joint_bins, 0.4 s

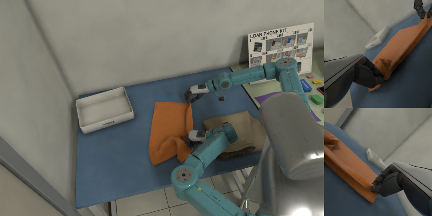R joints 85 83 -92 105 90 -10 -8, 569 -369 855, 38 18 -91, 82 38 42, 0, tips 14 37 125, 21 51 126, 5 53 126. L joints 89 -13 -97 96 31 -110 111, 451 -119 843, 21 3 -98, -97 -15 -21, 0, tips 14 -40 124, 21 -49 125, 4 -47 124. Torso joints 204. Base. Camera 265 451 1781, 34 -57 -75, -89 -45 -6

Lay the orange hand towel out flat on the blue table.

128 128 128 128 128 128 128 0 128 128 128 128 128 128 128 128 128 124 125 132 123 132 126 129 0 128 128 128 128 128 128 128 128 128 128 128 128 128
